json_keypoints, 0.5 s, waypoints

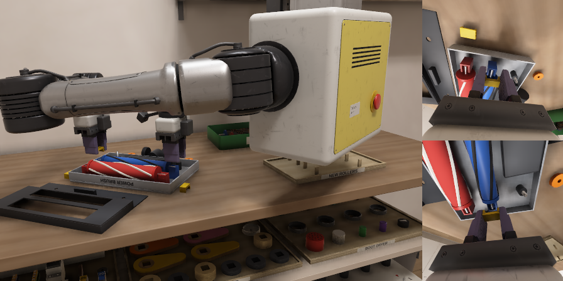R 322 142 72, 0 0 -100, 36 -93 0, 27. L 553 231 73, 0 0 -100, 36 -93 1, 27. Base. Camera -334 731 352, 64 -72 -27, -75 -66 -3
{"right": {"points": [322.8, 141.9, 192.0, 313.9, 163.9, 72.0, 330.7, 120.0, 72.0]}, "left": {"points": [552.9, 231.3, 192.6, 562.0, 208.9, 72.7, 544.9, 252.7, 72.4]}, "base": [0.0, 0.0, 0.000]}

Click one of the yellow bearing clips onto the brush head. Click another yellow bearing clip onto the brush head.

{"right": {"points": [322.2, 140.8, 163.5, 318.1, 150.0, 43.5, 325.2, 131.3, 43.5]}, "left": {"points": [551.9, 230.8, 164.1, 556.0, 221.1, 44.2, 548.8, 239.7, 44.1]}, "base": [-0.1, -0.1, 0.000]}
